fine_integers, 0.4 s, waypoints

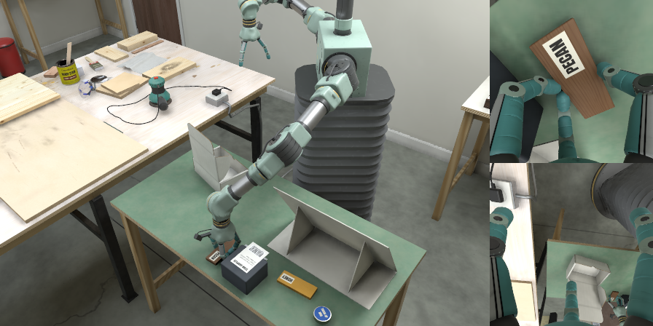R 395 -271 380, 0 0 -100, -50 86 0, 142, tips 0 -82 147, 71 41 147, -71 41 147. L 462 587 14, 0 0 -100, 82 -58 0, 38, tips 0 42 146, 10 -18 140, -8 -18 139. Base. Camera 273 1615 1236, 7 -78 -62, -100 -6 -4
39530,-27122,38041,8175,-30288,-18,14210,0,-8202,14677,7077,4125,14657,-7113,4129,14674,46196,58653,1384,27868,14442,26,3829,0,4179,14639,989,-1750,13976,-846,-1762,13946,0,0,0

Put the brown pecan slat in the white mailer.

39553,-27119,38042,8175,-30293,-15,14210,0,-8204,14644,7064,4130,14664,-7099,4134,14681,46185,58657,4304,27897,14433,-9,2329,0,296,13046,801,883,13276,-741,1064,13157,-1,-4,-3
